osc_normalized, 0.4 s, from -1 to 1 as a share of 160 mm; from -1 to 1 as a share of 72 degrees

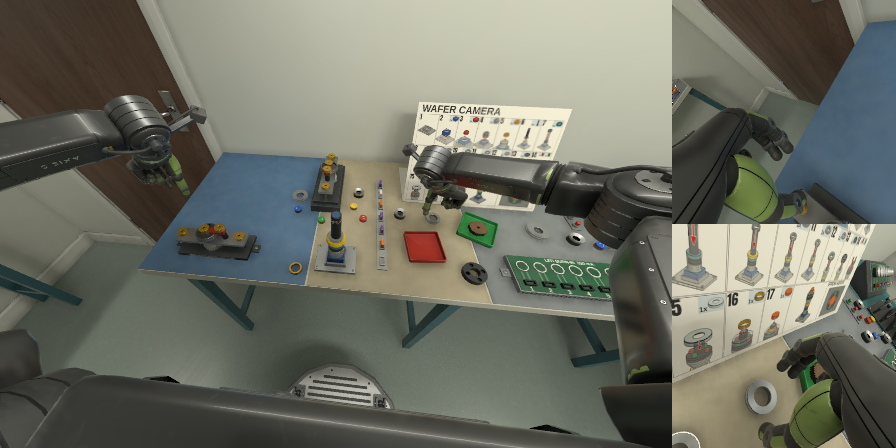R 591 -243 58, 0 -1 -100, 50 -87 1, 58, tips 15 10 124, 24 83 126, 6 84 125, -10 40 66, -22 39 60. L 482 439 174, 0 0 -100, -51 -86 0, 41, tips 15 -19 124, 24 -74 125, 6 -75 125, -10 -40 66, -22 -39 60. Base. Head 6 50. Camera 100 9 545, 63 6 -77, 10 -99 0

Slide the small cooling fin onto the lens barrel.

[0.028, -0.046, -0.143, 0.000, 0.000, 0.000, -0.21, 0.000, 0.000, 0.000, 0.000, 0.000, 0.000, 0.000, 0.000, 0.000, 0.000, 0.000, 0.000, 0.000, 0.000, 0.000, 0.000, 0.000, 0.000, 0.000, 0.000, 0.000, 0.16, 0.000, 0.000, 0.000, 0.000, 0.000, 0.000, 0.000, 0.000, 0.000, 0.000, 0.000, 0.000, 0.000, 0.000, 0.000, 0.000, 0.000, 0.000, 0.000, 0.000]
